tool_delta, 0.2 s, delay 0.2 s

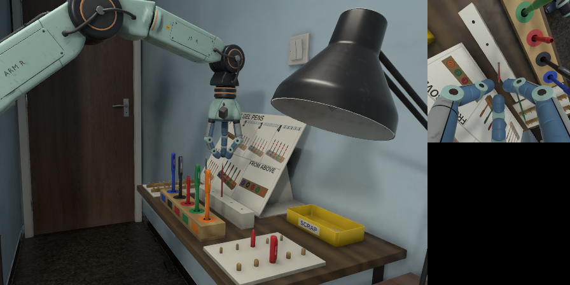R 30 146 876, -1 100 0, -83 -1 56, 15, tips 0 -16 146, 14 8 146, -14 8 146. Base. Camera 309, 0 13 99, 100 -2 0

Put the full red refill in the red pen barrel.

R501501540500500500501t500500500i500500500m500500500
